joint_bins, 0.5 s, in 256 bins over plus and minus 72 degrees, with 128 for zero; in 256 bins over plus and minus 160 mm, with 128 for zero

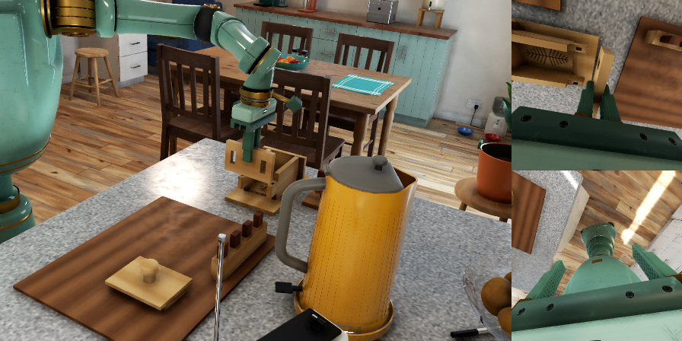R joints 136 19 -91 94 -92 124 -145, 346 -44 447, 0 0 -100, 0 -100 0, 110. L joints 111 99 -112 92 121 -105 74, 303 613 138, -1 -1 -100, 74 -67 0, 11. Torso joints 425. Base. Camera 1275 375 568, -88 23 -42, 22 97 8

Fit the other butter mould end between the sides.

128 128 128 128 128 128 128 255 120 124 117 123 120 153 119 0 128 128 128 128
